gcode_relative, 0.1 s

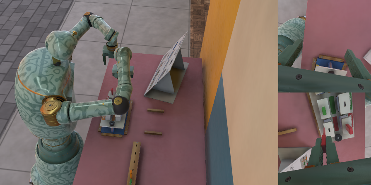R 436 19 1037, -1 0 -100, -98 22 1, 8. L 385 259 991, -1 1 -100, 98 -22 -1, 90. Base. Camera 386 -1251 2244, 8 70 -71, 100 -10 1

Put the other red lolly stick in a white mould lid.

T1 G91 G1 X-2.8 Y6.0 Z0.7 A0.0 B0.0 C0.0 S0.0
